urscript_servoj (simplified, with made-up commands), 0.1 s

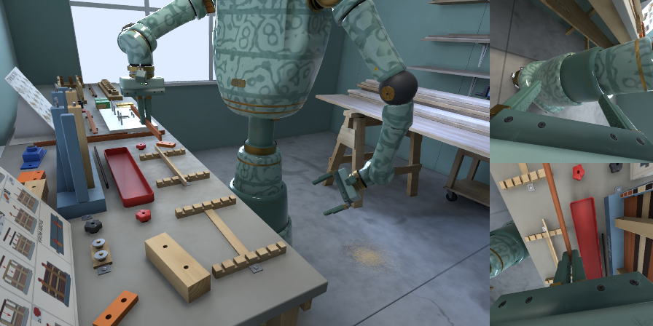R joints 58 28 -75 97 97 -112 32, 421 -110 1017, 0 0 -100, 94 -35 0, 5. L joints 1 45 -111 56 -112 -62 38, -7 276 738, 30 -72 -62, -45 -68 58, 110. Torso joints 502. Base. Camera 898 647 1258, -72 -58 -39, -64 77 4
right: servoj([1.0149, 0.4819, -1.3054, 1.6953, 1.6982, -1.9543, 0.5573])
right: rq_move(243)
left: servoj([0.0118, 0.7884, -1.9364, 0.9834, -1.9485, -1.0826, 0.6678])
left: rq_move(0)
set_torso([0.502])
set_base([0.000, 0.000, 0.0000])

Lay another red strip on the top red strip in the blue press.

right: servoj([1.0895, 0.5269, -1.2642, 1.6393, 1.7962, -1.9938, 0.4754])
right: rq_move(255)
